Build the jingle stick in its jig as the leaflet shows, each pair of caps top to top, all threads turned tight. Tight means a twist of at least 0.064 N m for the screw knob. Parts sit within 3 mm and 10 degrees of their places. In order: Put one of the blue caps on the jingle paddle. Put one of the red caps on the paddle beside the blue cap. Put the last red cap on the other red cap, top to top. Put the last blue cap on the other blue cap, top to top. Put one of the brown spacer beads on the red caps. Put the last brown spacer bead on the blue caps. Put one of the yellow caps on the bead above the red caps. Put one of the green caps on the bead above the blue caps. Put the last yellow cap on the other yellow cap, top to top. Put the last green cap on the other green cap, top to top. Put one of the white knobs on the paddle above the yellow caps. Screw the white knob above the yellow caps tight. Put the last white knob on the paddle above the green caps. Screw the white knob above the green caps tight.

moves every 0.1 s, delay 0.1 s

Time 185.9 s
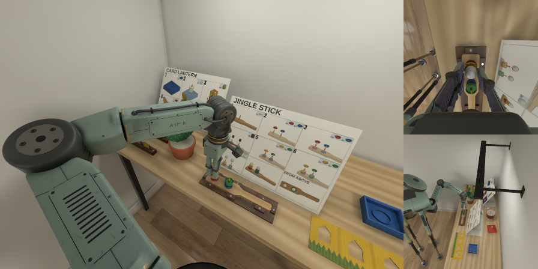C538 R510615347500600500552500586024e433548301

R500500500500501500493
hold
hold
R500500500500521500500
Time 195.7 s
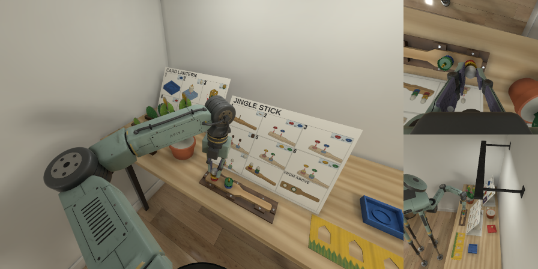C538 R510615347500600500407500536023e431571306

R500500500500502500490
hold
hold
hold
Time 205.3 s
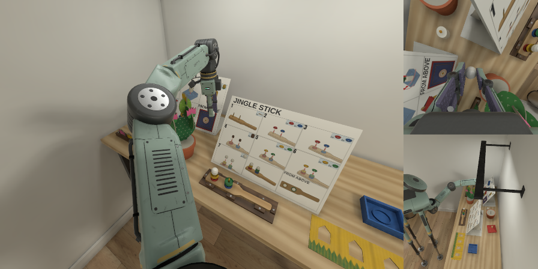C538 R507584404511599498488499401023e467540322

R502492461500484500500e460503481
R506502456500483500500e459508481
R509508454500483500500e463512483
R511513453499483499500e468511483
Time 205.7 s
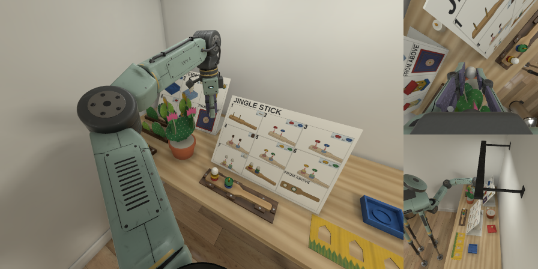C538 R508581388511599502513501401023e450542313

R512516453499484499500e472515485
R512518453499483499500e476511485
R513520455500483499500
R514522456500484499500e483509488
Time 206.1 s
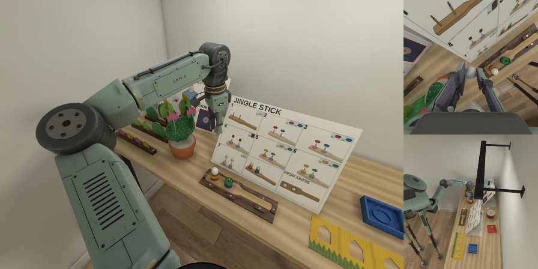C538 R513587368510599506537502407023e439545306

R514523456499483498500e484516492
R513525457499483498500e486511491
R513525460500484498500e490502490
R511526464500484498500e493499491
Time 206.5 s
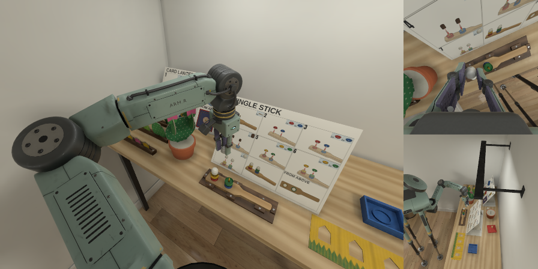C538 R518596352510599509556502417023e435549302

R509526471500483498500e495499493
R507524480500483498500e497499496
R504519489500483498500e498498497
R501513495500487498500e499499498
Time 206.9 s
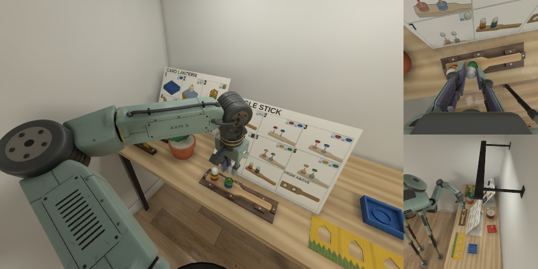C538 R523606340510599513575501434023e432548299

R500510498e499501499
R500506500
R500504500500500500500
R500502500
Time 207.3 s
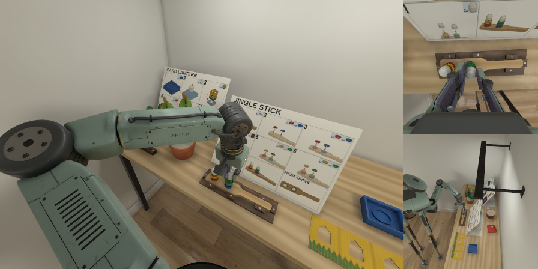C538 R523611339510598514582500443023e432548299

hold
hold
hold
R499501501
R499503501
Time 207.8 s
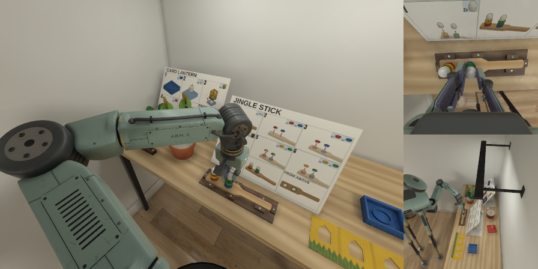C538 R523611339510598514582500443023e432548299

R499504501
R500504500
R500505500
R500505500
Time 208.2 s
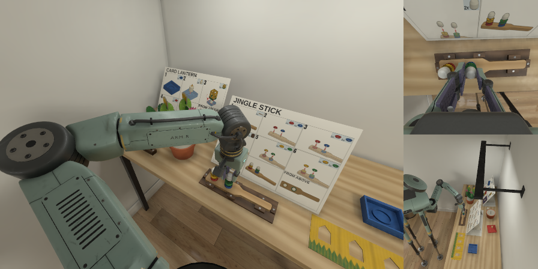C538 R523613339510599514582500443023e432549299

hold
R500502500
hold
hold
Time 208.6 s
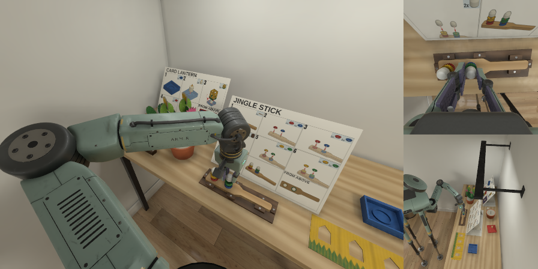C538 R523614339510598514582500443023e432549299

R500500500500500500514
hold
hold
hold
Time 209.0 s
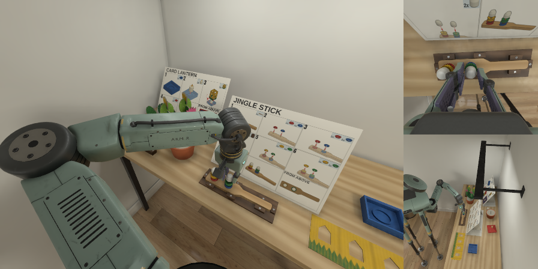C538 R523614339510599514582500443035e432549299

hold
hold
R500500500499500500500
R501501500496500502500
R501501501492500505500
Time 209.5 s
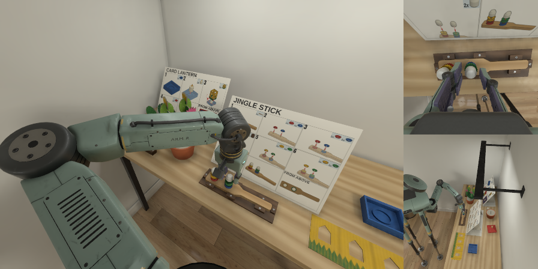C538 R523614339510599514582500443037e432549300

R501501501491500507500e516502519
R501500501491500507500e515510521
R500500500494500504500
R500500500
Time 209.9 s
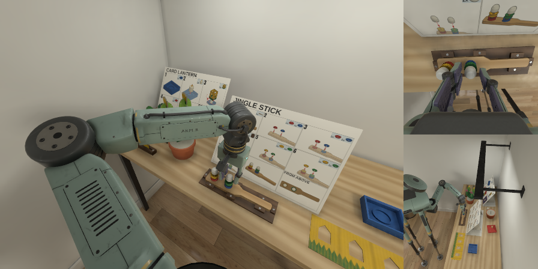C538 R523615339501600500582499443037e438552308

hold
R500500500500500500480
hold
hold
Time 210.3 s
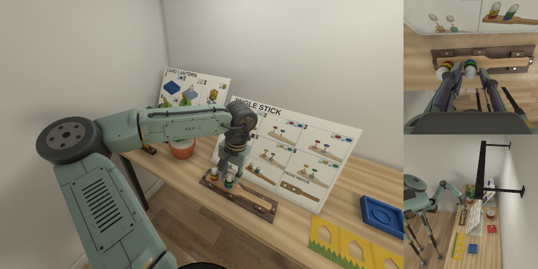C538 R523615339501600499582499443036e438552308

hold
hold
hold
hold
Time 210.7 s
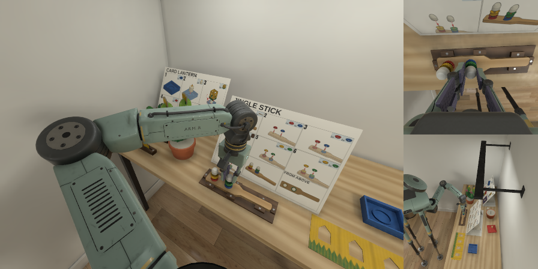C538 R523615339501600499582499443023e438552308

hold
R500500500500521500500
R500500500501543500500
R500500500501551500500e499517505
R500500499500552501500
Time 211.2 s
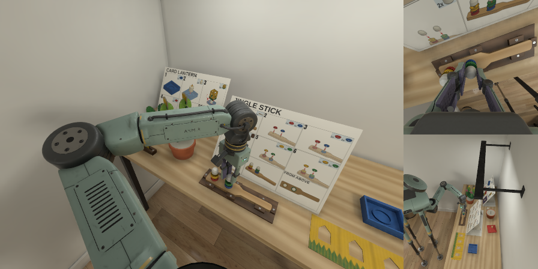C538 R523615339501600500554500416023e438556309

R500500500500554501500e500515505
R500500500500553500500
R499500500500552500500e499515503
R500500500500552500500
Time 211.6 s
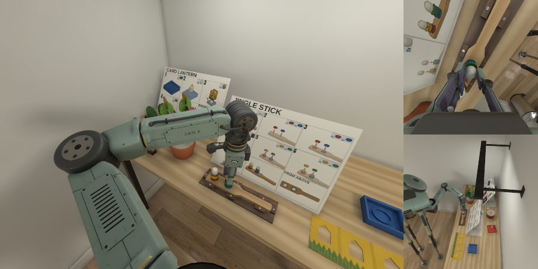C538 R523615339500600500480500402023e438562311

R500500500500553500500e502513504
R500500500500553500500
R499500500500553500500e500506501
R499500500500553500500e499493498
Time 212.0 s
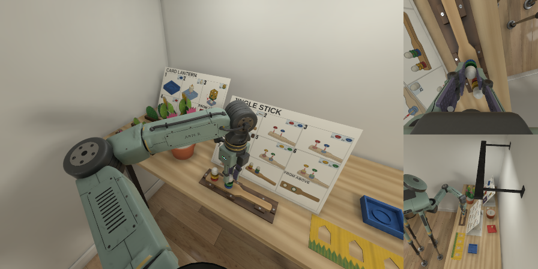C538 R523615339500600500417500444023e438569312

R499500500500552500500e500496499
R500500500500553500500e499507501
R500500500500554500500e500500500
R500500500500553500500e501493499
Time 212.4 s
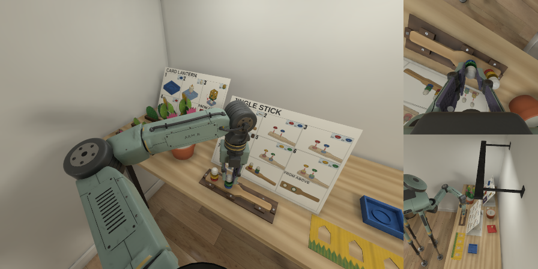C538 R523615339500600500401500517023e438569312

R500500500500553500500e500499500
R500500500500550500510
R500500500500531500509
R500500500500509500500
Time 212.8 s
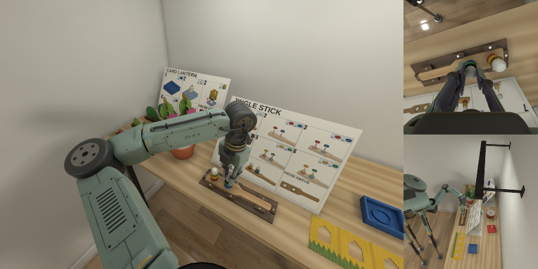C538 R523615339500600500440500580027e438570313

R500500500500480500500e499493498
R500500500500458500500
R500500500500449500500e500486497
R500500500500446500500
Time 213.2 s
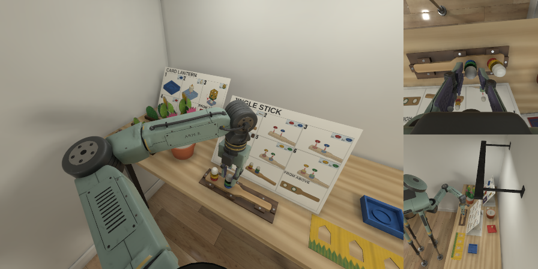C538 R523615340500600500414500551032e438568312

R500500500500446500500e499485496
R500500499500447500500e499483495
R500500499500447500500
R500500500500446500500e500483495
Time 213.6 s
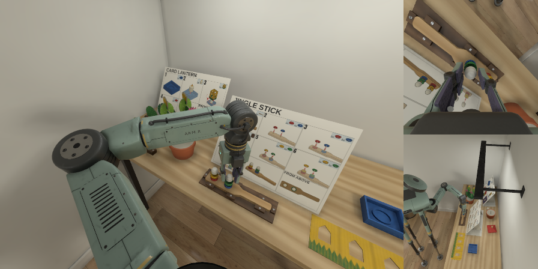C538 R523615339500600500403500476032e438561311

R500500500500447499500
R500499500500447500500e501482495
R500500500500447500500e502479494
R501500500500447500500
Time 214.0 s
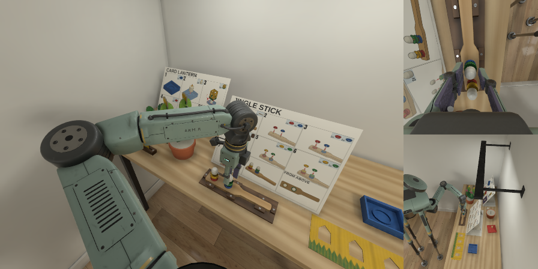C538 R523615339500600500457500410032e438552308

R500500500500447500500e500492497
R500499500500447499500e499500499
R500500500500447499500
R501500500500446500500e500504502
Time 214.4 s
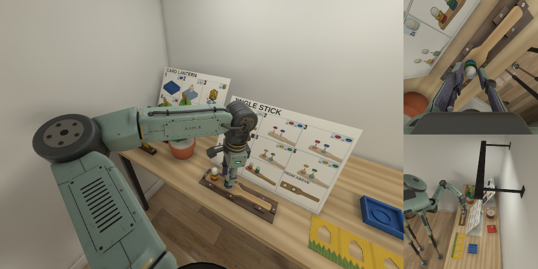C538 R523615339500600500524500403032e438550307

R501500500499447500500
R500500500499447500500e500502501
R499500500500446500500e500501500
R500500500500447500500
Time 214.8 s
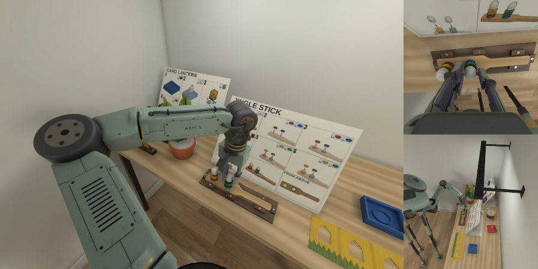C538 R523615339500600499585500447032e438550307

R500500500500446500500e500503501
R500500501500445500500
R501500500500446500500e500501501
R500500500500447500500e500500500
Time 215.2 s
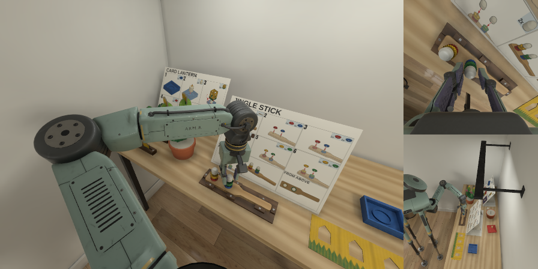C538 R523615340500600500597500523032e438550307

R500500500500446500500
R499500501500447500500e500501500
R500500500500446500500
R500500500500450500487
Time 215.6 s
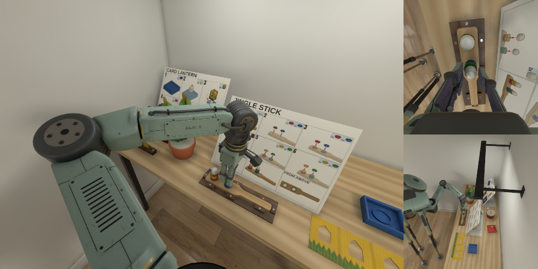C538 R523615340500600500553500585032e439550307

R500500500500469500500
hold
hold
R499500500500500500493
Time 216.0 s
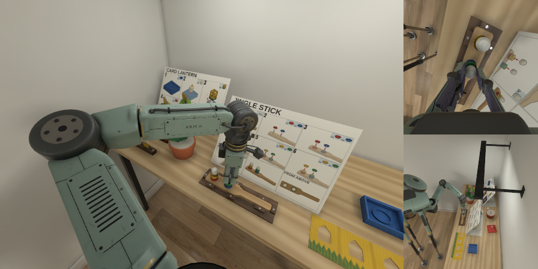C538 R523615340500600500518500598024e439547307

hold
hold
R500500500500522500500
R500500500500544500500
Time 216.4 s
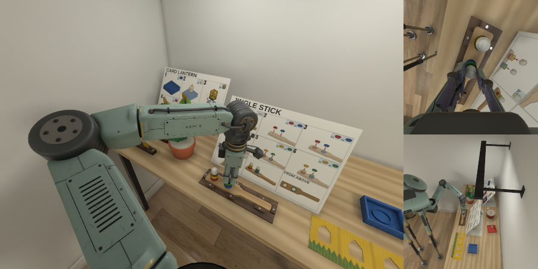C538 R523615340500600500529500596023e438549307

R500500500500553500500e498519506
R500500500500554500500
R500500500500553500500
R500500500500554500500e499516505
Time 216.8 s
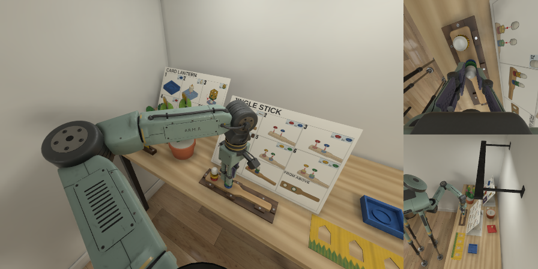C538 R523615340500600500582500557023e438555309

R500500500500554500500
R500500500501554500500
R500500500500553500500e501514504
R500500500500554500500
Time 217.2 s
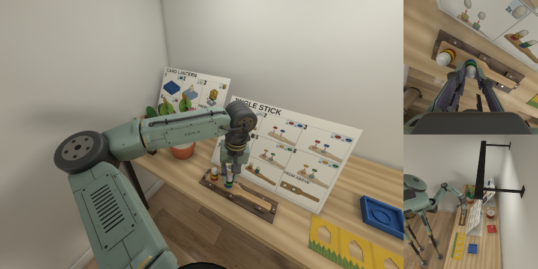C538 R523615339500600500598500483023e437563311

R500500499500554500500
R500500499500553500500e501511503
R500500500500554500500e501506502
R500500500500551500500e500494499
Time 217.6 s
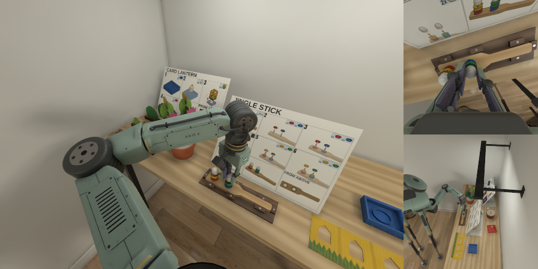C538 R523615339500600499558499418023e438568312

R500500500500539500500
R500500500501525500500e499499499
R500500500500519500500
R500500500500518500500
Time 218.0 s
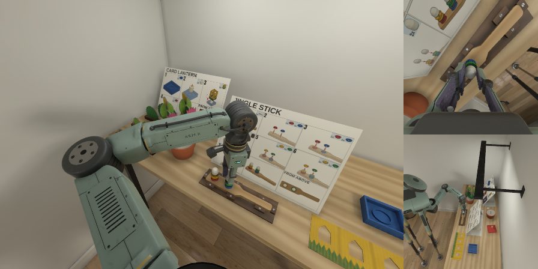C538 R523615339500600500507500400023e438568312

R500500500500518500500
R500500500500520500500e499502500
R500500500500532500500e498494498
R500500500500545500500e499492498
